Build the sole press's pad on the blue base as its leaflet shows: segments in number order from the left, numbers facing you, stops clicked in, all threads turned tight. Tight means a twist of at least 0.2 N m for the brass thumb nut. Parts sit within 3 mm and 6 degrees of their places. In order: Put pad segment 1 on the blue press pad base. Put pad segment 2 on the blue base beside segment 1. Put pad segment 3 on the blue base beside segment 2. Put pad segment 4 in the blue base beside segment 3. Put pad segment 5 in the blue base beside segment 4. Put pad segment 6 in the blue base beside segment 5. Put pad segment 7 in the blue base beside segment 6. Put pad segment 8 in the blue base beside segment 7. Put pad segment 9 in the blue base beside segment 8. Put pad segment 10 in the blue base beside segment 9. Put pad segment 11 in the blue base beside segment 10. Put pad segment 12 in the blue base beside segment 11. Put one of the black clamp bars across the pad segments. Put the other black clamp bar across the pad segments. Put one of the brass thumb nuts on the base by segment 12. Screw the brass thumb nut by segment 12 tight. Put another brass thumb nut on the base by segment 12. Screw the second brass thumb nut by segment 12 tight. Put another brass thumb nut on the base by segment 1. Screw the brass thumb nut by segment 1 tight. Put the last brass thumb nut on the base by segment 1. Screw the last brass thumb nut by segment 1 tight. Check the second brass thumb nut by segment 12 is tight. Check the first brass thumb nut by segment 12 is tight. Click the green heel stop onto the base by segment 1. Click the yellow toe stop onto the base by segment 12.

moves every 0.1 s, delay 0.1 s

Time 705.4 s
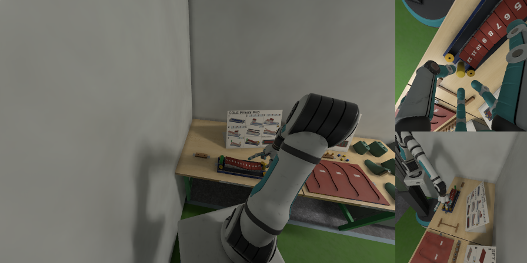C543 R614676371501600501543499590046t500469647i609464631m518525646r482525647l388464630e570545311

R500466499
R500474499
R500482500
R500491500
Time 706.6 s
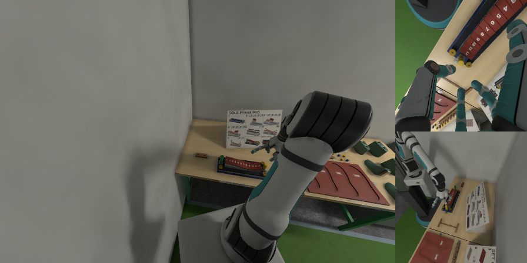C543 R614661371500600500543500590046t500469647i609464631m518525646r482525647l388464630e565541304

done
